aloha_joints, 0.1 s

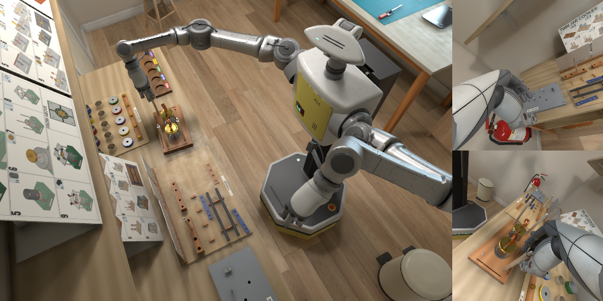R joints 76 66 -66 46 128 -95 -91, 673 -507 1031, 0 0 -100, 1 100 0, 19, tips 16 33 134, 25 68 135, 7 68 135, -11 44 71. L joints 46 115 -7 144 100 -81 75, 427 360 1255, 0 0 -100, -96 -26 0, 35, tips 14 -25 134, 26 -77 136, 7 -77 135, -11 -43 71. Torso joints 725. Base. Camera 660 554 2061, -15 -50 -85, -90 42 -8
[0.799, 2.006, -0.127, 2.514, 1.739, -1.422, 1.307, 0.34, 0.014, -0.025, 0.134, 0.026, -0.077, 0.136, 0.007, -0.077, 0.135, -0.011, -0.043, 0.071, 1.318, 1.151, -1.155, 0.806, 2.241, -1.661, -1.583, 0.18, 0.016, 0.033, 0.134, 0.025, 0.068, 0.135, 0.007, 0.068, 0.135, -0.011, 0.044, 0.071, 0.725, 0.000, 0.000, 0.000]

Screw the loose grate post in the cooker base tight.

[0.800, 2.008, -0.127, 2.514, 1.741, -1.421, 1.307, 0.34, 0.014, -0.025, 0.134, 0.026, -0.076, 0.136, 0.007, -0.077, 0.135, -0.011, -0.043, 0.071, 1.317, 1.157, -1.156, 0.817, 2.243, -1.658, -1.578, 0.18, 0.015, 0.032, 0.134, 0.025, 0.068, 0.135, 0.007, 0.068, 0.135, -0.011, 0.044, 0.071, 0.725, 0.000, 0.000, -0.001]
